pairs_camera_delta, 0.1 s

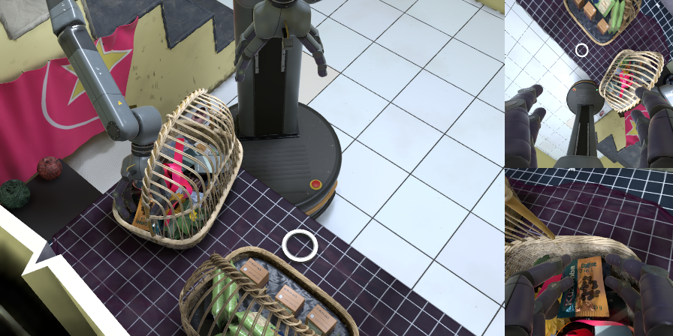R -308 124 1627, -8 92 38, -95 -19 26, 56, tips 22 -38 176, 22 38 176, -22 38 176, -22 -38 176. L 59 -218 1239, 1 56 83, -100 7 -3, 151, tips 22 88 176, 22 -88 176, -22 -88 176, -22 88 176. Camera 2202, -1 -56 -83

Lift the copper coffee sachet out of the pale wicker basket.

R: position x=+0 y=+0 z=+0 grip=-8 thumb thumb_x=+0 thumb_y=+5 thumb_z=+0 index index_x=+0 index_y=-5 index_z=+0 middle middle_x=+0 middle_y=-5 middle_z=+0 ring ring_x=+0 ring_y=+5 ring_z=+0
